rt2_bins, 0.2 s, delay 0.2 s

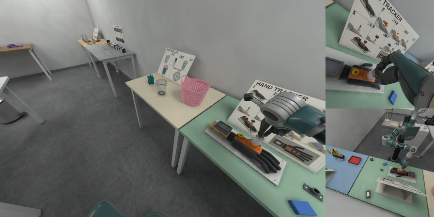R 602 -193 941, -2 -4 -100, 81 -58 1, 4, tips 15 36 124, 23 51 125, 6 58 125, -10 43 56, -22 41 51. Base. Camera 126 39 1346, 65 39 -66, 51 -86 0

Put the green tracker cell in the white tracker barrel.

0 128 128 131 128 128 128 255 128 130 127 128 128 128 128 127 127 128 128 128 128 128 128 128 128 128
